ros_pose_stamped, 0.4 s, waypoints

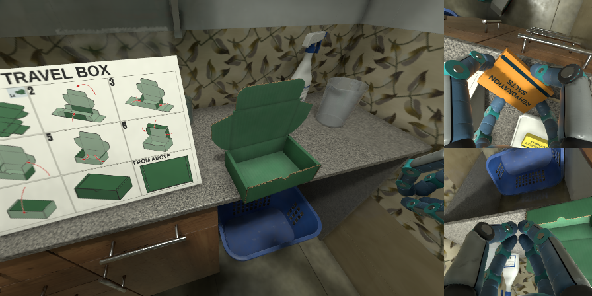R 318 -197 177, 41 0 -91, 52 82 24, 7, tips 0 -10 123, 10 0 127, 0 10 123, -10 0 123. L 123 534 74, 6 -21 -98, -99 9 -8, 44, tips 0 27 123, 42 0 123, 0 -30 123, -41 0 123. Base. Head 12 42. Camera 157 17 357, 73 16 -67, 21 -98 0
right_pose: {position: {x: 0.3176, y: -0.1974, z: 0.1768}, orientation: {x: 0.295, y: 0.933, z: 0.064, w: 0.199}}
right_gripper: {position: 0.0068}
right_thumb: {thumb_x: 0.0000, thumb_y: -0.0100, thumb_z: 0.1230}
right_index: {index_x: 0.0095, index_y: 0.0000, index_z: 0.1271}
right_middle: {middle_x: 0.0000, middle_y: 0.0102, middle_z: 0.1234}
right_ring: {ring_x: -0.0103, ring_y: 0.0000, ring_z: 0.1234}
left_pose: {position: {x: 0.1227, y: 0.5337, z: 0.0738}, orientation: {x: 0.666, y: -0.738, z: 0.099, w: 0.046}}
left_gripper: {position: 0.0445}
left_thumb: {thumb_x: 0.0000, thumb_y: 0.0274, thumb_z: 0.1227}
left_index: {index_x: 0.0421, index_y: 0.0000, index_z: 0.1228}
left_middle: {middle_x: 0.0000, middle_y: -0.0304, middle_z: 0.1228}
left_ring: {ring_x: -0.0411, ring_y: 0.0000, ring_z: 0.1229}
base: {forward: 0.0000, left: 0.0000, turn_left: 0.000}
head: {pan: 0.211, tilt: 0.733}

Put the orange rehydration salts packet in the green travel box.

right_pose: {position: {x: 0.3179, y: -0.1973, z: 0.1767}, orientation: {x: 0.295, y: 0.933, z: 0.064, w: 0.198}}
right_gripper: {position: 0.0070}
right_thumb: {thumb_x: 0.0000, thumb_y: -0.0108, thumb_z: 0.1231}
right_index: {index_x: 0.0095, index_y: 0.0000, index_z: 0.1267}
right_middle: {middle_x: 0.0000, middle_y: 0.0101, middle_z: 0.1234}
right_ring: {ring_x: -0.0103, ring_y: 0.0000, ring_z: 0.1235}
left_pose: {position: {x: 0.1858, y: 0.3861, z: 0.0719}, orientation: {x: 0.636, y: -0.745, z: 0.188, w: 0.076}}
left_gripper: {position: 0.0297}
left_thumb: {thumb_x: 0.0000, thumb_y: 0.0170, thumb_z: 0.1193}
left_index: {index_x: 0.0241, index_y: -0.0010, index_z: 0.1198}
left_middle: {middle_x: 0.0010, middle_y: -0.0134, middle_z: 0.1168}
left_ring: {ring_x: -0.0241, ring_y: -0.0010, ring_z: 0.1190}
